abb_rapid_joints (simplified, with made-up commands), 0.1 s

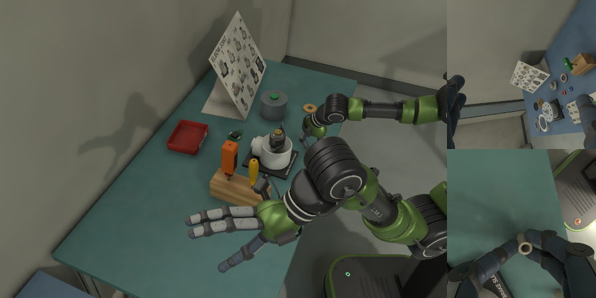R joints 12 -17 101 -19 -53 -146, 374 -308 846, -7 5 -100, -77 63 9, 5, tips 0 -11 145, 12 12 146, -12 11 146. L joints 15 30 110 0 -108 0, 717 391 1312, 92 25 -32, -31 -8 -95, 126, tips 0 75 145, 12 -74 147, -12 -74 147. Torso joints 777. Base. Camera 698 749 1888, 0 -72 -70, -100 -1 0
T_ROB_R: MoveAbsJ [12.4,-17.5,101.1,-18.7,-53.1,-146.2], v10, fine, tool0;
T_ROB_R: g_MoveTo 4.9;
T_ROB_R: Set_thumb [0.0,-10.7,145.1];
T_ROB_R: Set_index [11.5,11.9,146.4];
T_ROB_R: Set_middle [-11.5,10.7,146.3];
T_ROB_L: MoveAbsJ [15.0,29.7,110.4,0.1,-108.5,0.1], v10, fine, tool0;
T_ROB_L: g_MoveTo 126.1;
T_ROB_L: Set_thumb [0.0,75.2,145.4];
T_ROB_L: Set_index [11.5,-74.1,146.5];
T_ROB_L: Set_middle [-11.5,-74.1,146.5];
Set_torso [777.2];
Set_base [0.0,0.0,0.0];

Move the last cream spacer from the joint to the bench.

T_ROB_R: MoveAbsJ [12.4,-17.5,101.1,-18.8,-53.1,-146.1], v10, fine, tool0;
T_ROB_R: g_MoveTo 6.2;
T_ROB_R: Set_thumb [0.0,-12.8,145.1];
T_ROB_R: Set_index [11.5,13.0,146.4];
T_ROB_R: Set_middle [-11.5,12.8,146.3];
Set_base [0.1,0.1,0.0];
